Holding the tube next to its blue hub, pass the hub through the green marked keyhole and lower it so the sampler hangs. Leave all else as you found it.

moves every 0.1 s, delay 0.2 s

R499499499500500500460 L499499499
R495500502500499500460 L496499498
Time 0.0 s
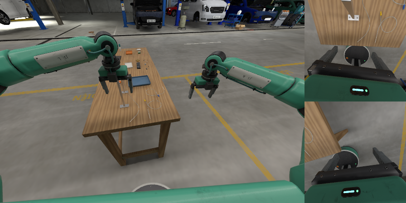C543 R571599366500600500600500507110e639556304 L458578351500600500600500507110e378535306

R488502506500498500460 L492499496
R477506513499496500460 L483499493
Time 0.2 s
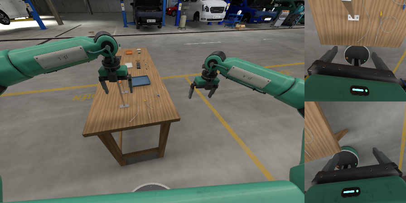C543 R570599366500600500600500507100e639556304 L458578351500600500600500507110e378535306

R468509520499495499460 L473500490
R461510524499494499470 L466500488
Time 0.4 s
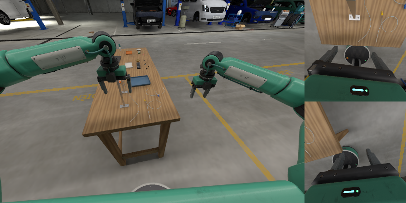C543 R567600368500600500600500509060e637556306 L456578350500600500600500507110e376535306

R457511526499493499500 L461499487
R456512527499492500500 L462499486
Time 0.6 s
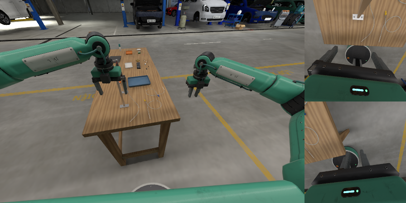C543 R558602375500600498599500514020e628558315 L449579348500600500600500507110e370536300

R456513528499492500500 L464499486e476504474
R456513528499493500500 L472499489
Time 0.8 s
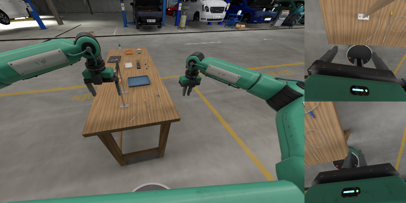C543 R549605380501600497598500520020e619559322 L441578345500600500600500507110e364538294

R457513528500493499500 L481499492
R457513528500493500500 L490499496
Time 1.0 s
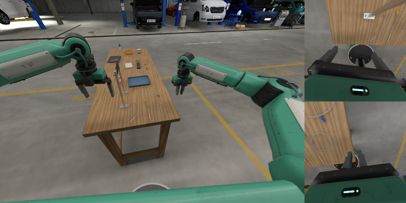C543 R542607385501600496597500524020e615559325 L436579343500600500600500507110e362538291

R457513529499492500500
R459512527499493500500
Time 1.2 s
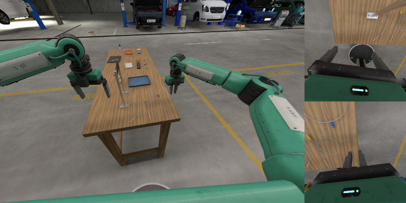C543 R531611392502600495595500530020e599561332 L432579342500600500600500507110e358539287

R462511524500493500500
R470508519500495500500 L501499498
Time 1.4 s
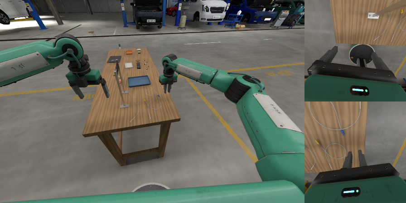C543 R522614398502600494594500535020e587562336 L432579342500600500600500507110e359539287

R479505514500496500500
R489502508
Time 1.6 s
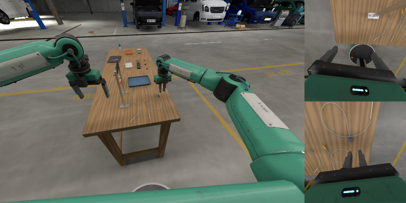C543 R515616402503600493592500539020e577562338 L432579342500600500600500507110e359539287

hold
hold
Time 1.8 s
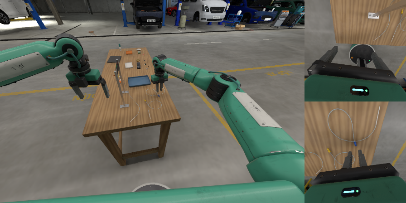C543 R512617404503600493591500541020e573562338 L432579342500600500600500507110e359539287

hold
R501500499
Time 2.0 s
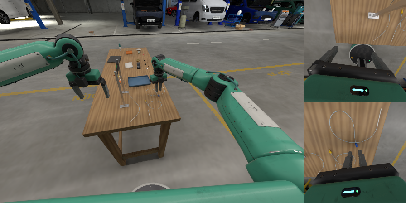C543 R512617405503600493591500541020e572562338 L432579342500600500600500507110e359539287

hold
hold
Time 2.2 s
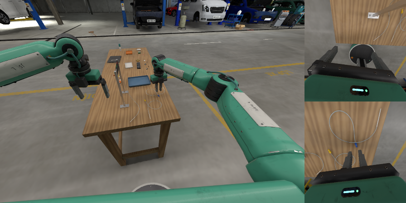C543 R511617405503600493591500541020e572562338 L432579342500600500600500507110e358539287

R502498498 L502498498
hold
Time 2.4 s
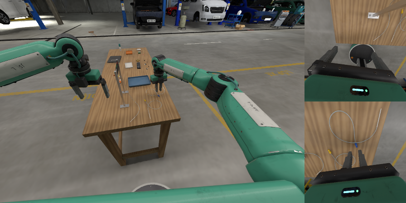C543 R512617405503600493591500541020e572562338 L432579342500600500600500507110e359539287

hold
hold
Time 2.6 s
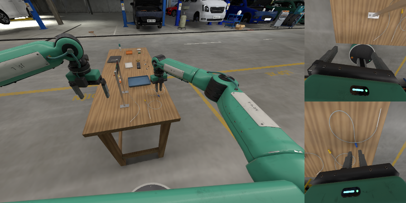C543 R512617404503600493591500541020e573562338 L432578341500600500600500507110e359539287

R500500499500499500496
R501505499500498500500
R503510500500497500500
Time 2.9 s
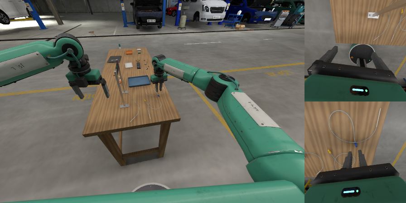C543 R512617404503600493591500541020e573562338 L432578341500600500600500507110e359539287

R504516501500495500500
R504520501501493500500
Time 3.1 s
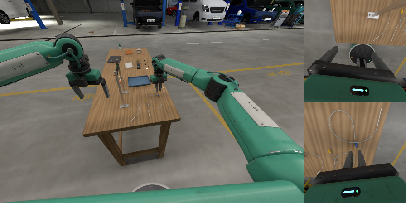C543 R512618405503600493591500542016e573563338 L432578341500600500600500507110e359539287

R503521500501494500500
R503518499
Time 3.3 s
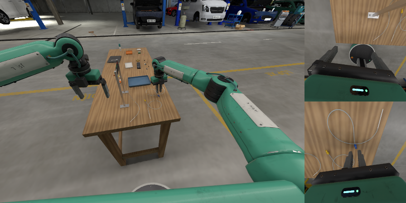C543 R512622405503600494589500546016e572565338 L432578341500600500600500507110e359539287

R501512499500499500500
R501508499
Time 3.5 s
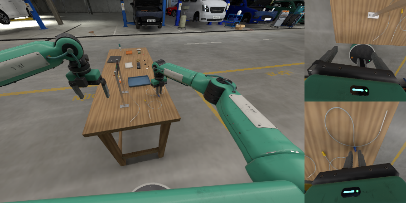C543 R513625405504600494587500549016e572566338 L432578341500600500600500507110e359539287

hold
R501501499
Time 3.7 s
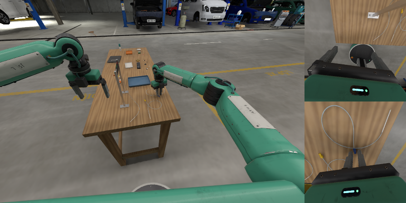C543 R513629405504600494587500550016e572568338 L432578341500600500600500507110e359539287

hold
hold
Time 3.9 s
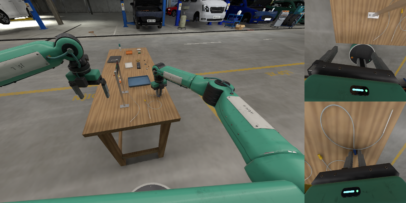C543 R513630405504600494587500550016e572568338 L432578341500600500600500507110e359539287

R501499498
hold
R501499499500499501500
R501500499500498501500
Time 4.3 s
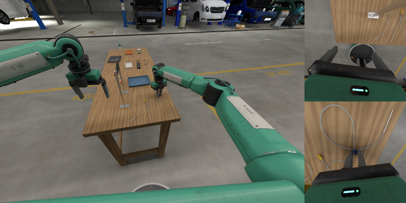C543 R513630405504600494587500550016e572568338 L432578341500600500600500507110e359539287

R501502499500498500500
R500502498
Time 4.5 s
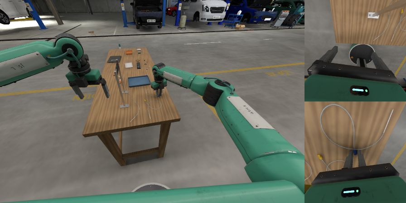C543 R513630405503600494586500551016e572569338 L432578341500600500600500507110e359539287

R500502498
R501502499
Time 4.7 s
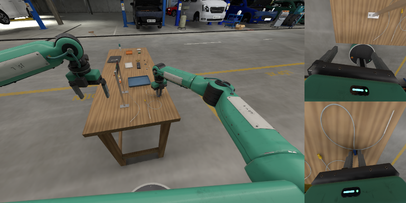C543 R513630405504600494586500552016e572569338 L432578341500600500600500507110e359539287

R501502499
R501499499
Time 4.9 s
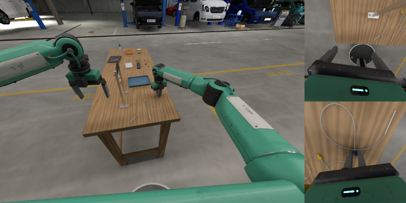C543 R513631405504600494586500552016e572569338 L432578341500600500600500507110e359539287

hold
hold
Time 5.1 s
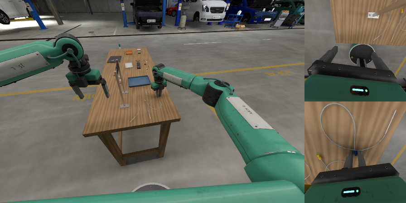C543 R513631405503600494586500552016e572569338 L432578341500600500600500507110e359539287

hold
hold
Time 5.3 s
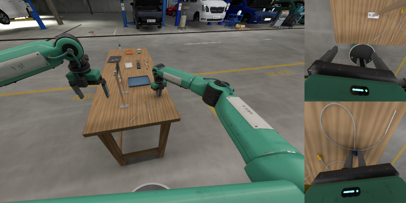C543 R513631405504600494586500552016e572569338 L432578341500600500600500507110e359539287

hold
R500499501
R499498504
R497498506500502500500
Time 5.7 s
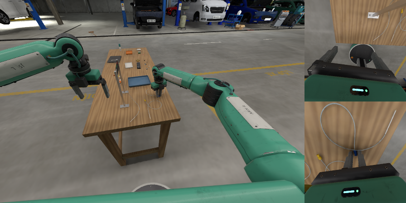C543 R513631405504600494586500552016e572569338 L432578341500600500600500507110e359539287

R496498506500504500500
R496499506500506500500
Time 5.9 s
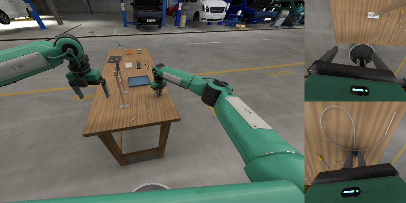C543 R512631407504600494586500551016e569569338 L432578341500600500600500507110e359539287

R497499506501508500500
R498499505501508500500
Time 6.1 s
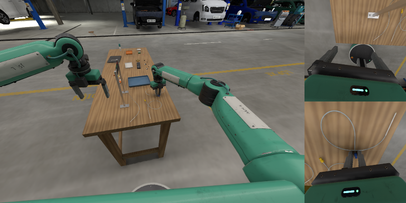C543 R511631409503600493588500547016e566569338 L432578341500600500600500507110e359539287

R499499504500508500500
R499499503500508501500
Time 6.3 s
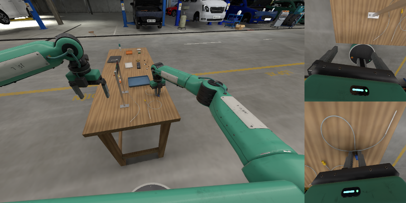C543 R510631410503600494590500543016e565569338 L432578341500600500600500507110e359539287

R499499503500507501500
R500499503500506500500
